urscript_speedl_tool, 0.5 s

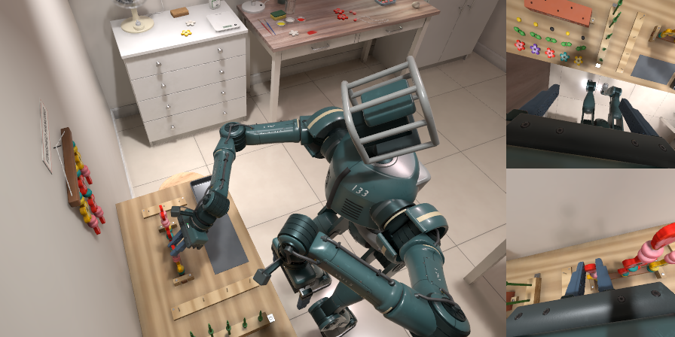R -236 981 520, -65 71 -28, -39 1 92, 19. L 86 797 341, 0 100 0, -41 0 91, 110. Base. Camera 1165, 0 76 65, 100 0 0

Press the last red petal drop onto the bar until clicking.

speedl(in_tool([-0.012, 0.000, 0.015, 0.00, 0.00, 0.00]), a=5) # right
rq_move(255) # right
speedl(in_tool([0.000, 0.000, 0.000, 0.00, 0.00, 0.00]), a=5) # left
rq_move(0) # left
set_base([0.000, 0.000, 0.000])
